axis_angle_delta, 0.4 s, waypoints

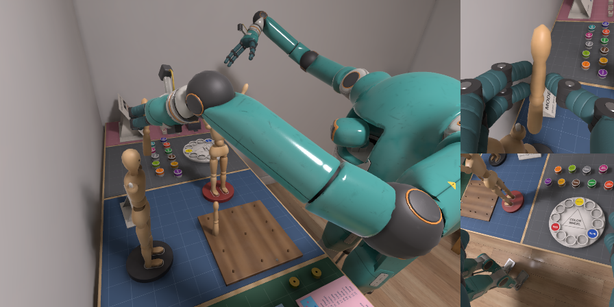R 442 -500 419, 43 61 -67, 61 -74 -28, 126, tips 0 -75 146, 12 74 147, -12 74 147. L 690 115 376, 62 -65 -45, -77 -59 -22, 11, tips 0 15 146, 12 -12 146, -12 -13 147. Base. Camera 533 623 584, -5 -87 -49, -100 4 4

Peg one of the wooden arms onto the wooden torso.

right position: 0.0 0.0 0.0
left position: 2.5 0.4 0.0; rotation: 0.12 0.91 0.39 1.8; gripper: 0.7; thumb: 0.0 -0.2 -0.1; index: 0.0 0.1 0.0; middle: 0.0 0.2 -0.1
base: 0.0 0.0 0.0
